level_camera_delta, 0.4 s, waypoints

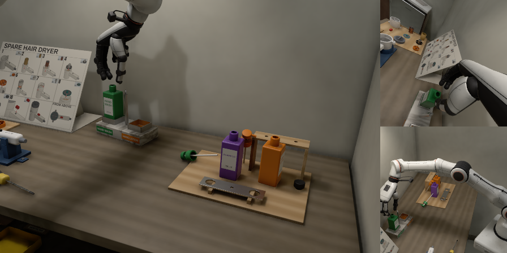R -253 281 1134, -2 100 -1, -77 -1 63, 43, tips 21 33 177, 33 98 178, 8 97 178, -14 58 85, -31 56 77. Base. Camera 1306, 1 37 93, 100 -4 0

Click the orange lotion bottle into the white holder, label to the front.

R531480453500512500506t500498500i500504500m500504500r500499507l501500504
